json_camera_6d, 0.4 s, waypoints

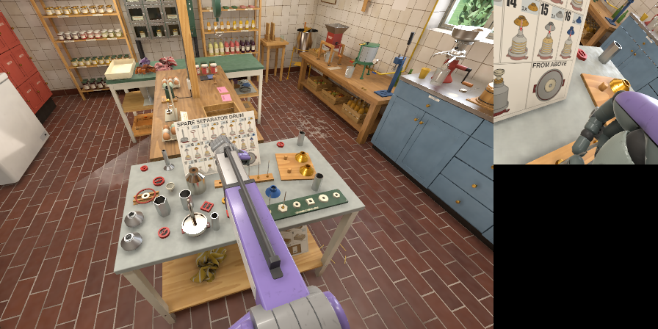R -35 13 1065, 0 74 67, 71 -47 52, 0, tips 18 39 103, 20 54 103, 7 33 80, -8 30 72, -17 31 63. Base. Camera 833, 0 -74 -67
{"arm": {"position": [-0.035, 0.013, 1.065], "rotation": [-0.702, -0.478, 0.528, 0.712, -0.471, 0.521], "gripper": 0.000, "thumb": [0.018, 0.039, 0.103], "index": [0.020, 0.054, 0.103], "middle": [0.007, 0.033, 0.080], "ring": [-0.008, 0.030, 0.072], "little": [-0.017, 0.031, 0.063]}, "base": [0.000, 0.000, 0.000]}

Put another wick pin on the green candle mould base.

{"arm": {"position": [-0.036, 0.008, 1.062], "rotation": [-0.702, -0.478, 0.529, 0.713, -0.470, 0.521], "gripper": 0.000, "thumb": [0.019, 0.043, 0.102], "index": [0.020, 0.050, 0.101], "middle": [0.007, 0.032, 0.075], "ring": [-0.008, 0.028, 0.066], "little": [-0.016, 0.031, 0.060]}, "base": [0.000, 0.000, 0.000]}
